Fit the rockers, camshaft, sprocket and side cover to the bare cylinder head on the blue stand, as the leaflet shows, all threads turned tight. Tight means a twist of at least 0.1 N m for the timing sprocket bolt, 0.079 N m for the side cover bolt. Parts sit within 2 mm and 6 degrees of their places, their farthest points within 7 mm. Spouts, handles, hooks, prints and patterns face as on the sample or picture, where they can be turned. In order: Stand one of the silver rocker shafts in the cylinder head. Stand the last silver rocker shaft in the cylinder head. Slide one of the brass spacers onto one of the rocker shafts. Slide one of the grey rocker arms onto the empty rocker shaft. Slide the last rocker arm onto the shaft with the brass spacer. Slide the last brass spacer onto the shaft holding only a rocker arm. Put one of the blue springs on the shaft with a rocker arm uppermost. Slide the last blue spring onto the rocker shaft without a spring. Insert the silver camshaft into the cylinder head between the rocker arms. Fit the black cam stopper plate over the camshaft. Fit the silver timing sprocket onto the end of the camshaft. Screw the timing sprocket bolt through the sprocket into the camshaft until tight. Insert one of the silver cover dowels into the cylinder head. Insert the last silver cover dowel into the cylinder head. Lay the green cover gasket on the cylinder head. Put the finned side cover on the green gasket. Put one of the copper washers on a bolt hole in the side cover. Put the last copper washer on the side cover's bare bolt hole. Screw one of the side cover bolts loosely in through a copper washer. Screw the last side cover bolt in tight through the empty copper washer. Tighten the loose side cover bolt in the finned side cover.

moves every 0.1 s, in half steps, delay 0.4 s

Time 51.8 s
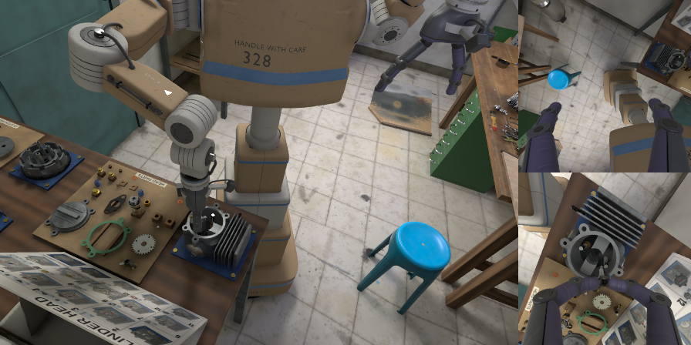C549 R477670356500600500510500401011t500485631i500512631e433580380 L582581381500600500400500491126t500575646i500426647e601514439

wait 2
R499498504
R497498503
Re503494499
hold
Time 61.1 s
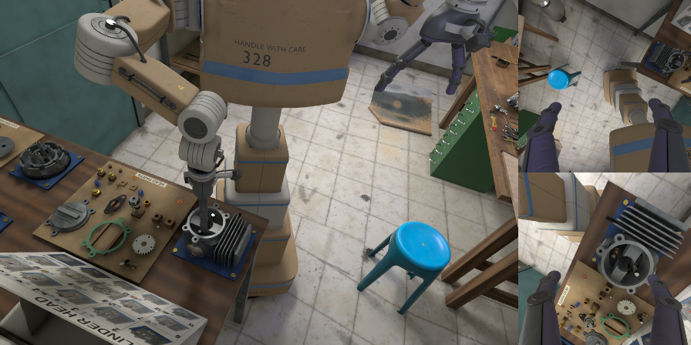C549 R478667369498599517509517402126t500425646i500574647e436575380 L582581381500600500400500491126t500575646i500426647e601514439

hold
hold
R496484501500498500500t500506500i500494500
R487474495t500512500i500488500
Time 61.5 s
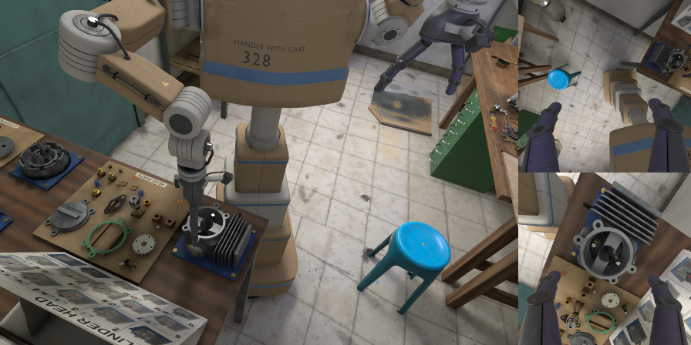C549 R474669362500600500509500400126t500425646i500574647e430575381 L582581381500600500400500491126t500575646i500426647e601514439

R460488482500496500500t500511500i500489500e480486508
R431510466499492502500t500509499i500490499
R412522455500490500500t500507499i500490499
R408526454500490500500t500505500i500489500
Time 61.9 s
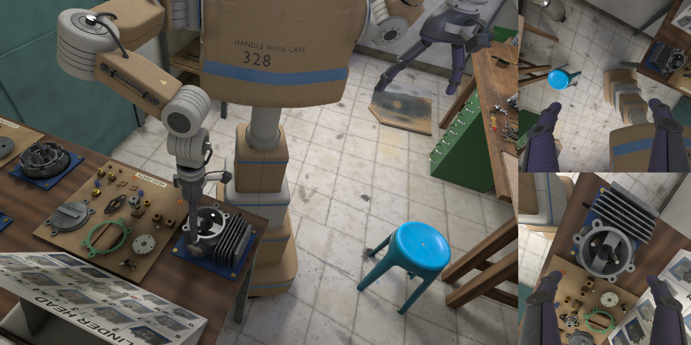C549 R473668361500600500510499400124t500429647i500570647e430575381 L582581381500600500400500491126t500575646i500426647e601514439

R406528453498490499500t500506500i500488500
R410532454497490501500t500507500i500488496
R415544458497490501500t500508500i500488492
R424554461497490501500t500508500i500486485
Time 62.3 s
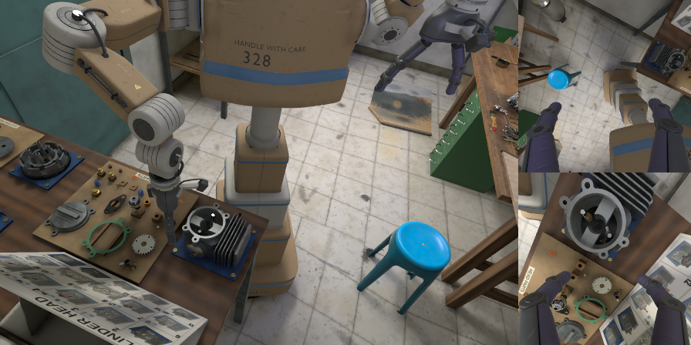C549 R459670353500600500515500401096t500442646i500555646e423574384 L582581381500600500400500491126t500575646i500426647e601514439

R438558470499490502500t500508498i500488488
R458554479499492502500t500508494i500489492
R481546489t500508491i500490497e520550498
R494534498497498501500t500511488i500494500
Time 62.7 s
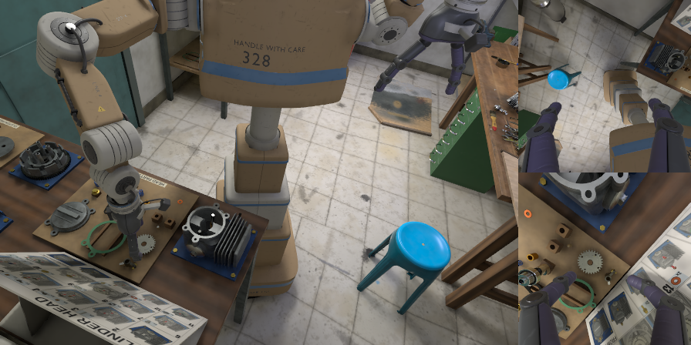C549 R440679343500600500522500403072t500451646i500539641e418579386 L582581381500600500400500491126t500575646i500426647e601514439

R501518503t500511490i500495500
R503504503t500508494
Rt500506498
Rt500505499
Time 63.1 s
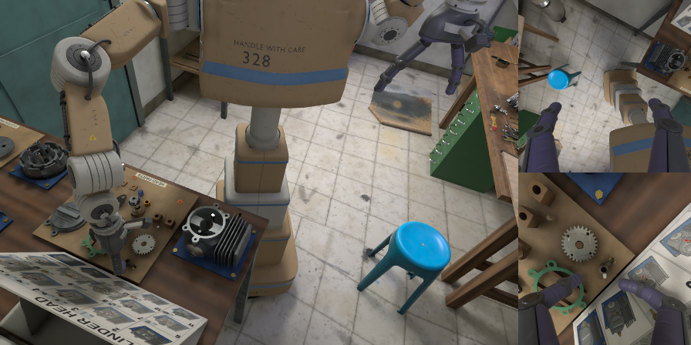C549 R432690339500600500527500404046t500462638i500525631e421589384 L582581381500600500400500491126t500575646i500426647e601514439

Rt500505500
Rt500505499i500498499
Rt500506498i500494497
R502496505t500500499i500499499
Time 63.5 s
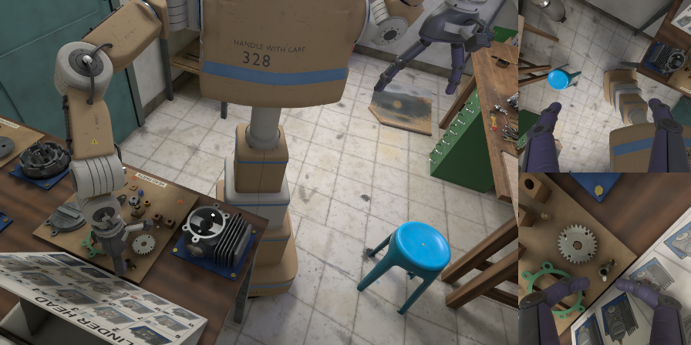C549 R432692339500600500527500404032t500473631i500522631e422591385 L582581381500600500400500491126t500575646i500426647e601514439

Rt500499501i500502501
hold
hold
R503508503
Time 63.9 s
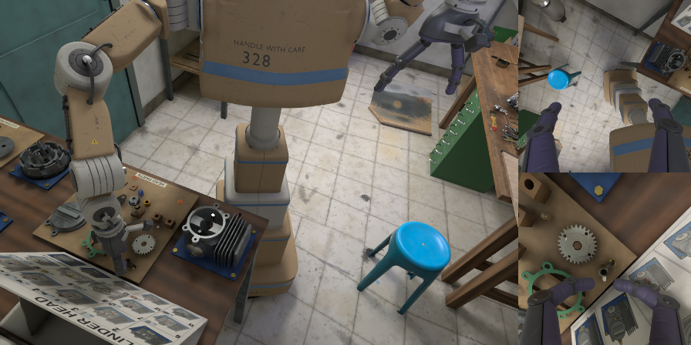C549 R432692339500600499527500404022t500480629i500518629e422591385 L582581381500600500400500491126t500575646i500426647e601514439

R505522504
R505528504
R501522503
R501514504
hold
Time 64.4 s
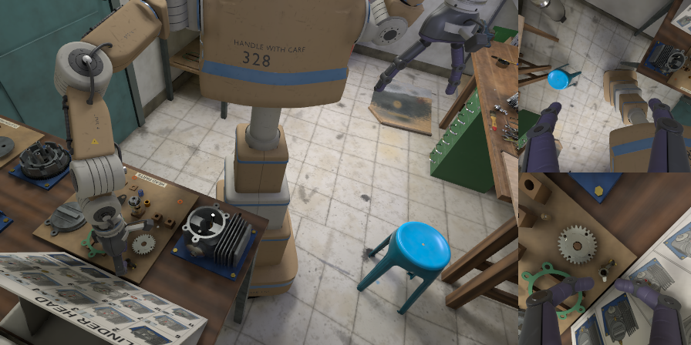C549 R432693339500600499527500404026t500478630i500521630e422592385 L582581381500600500400500491126t500575646i500426647e601514439

hold
hold
Rt500506500i500495500
hold
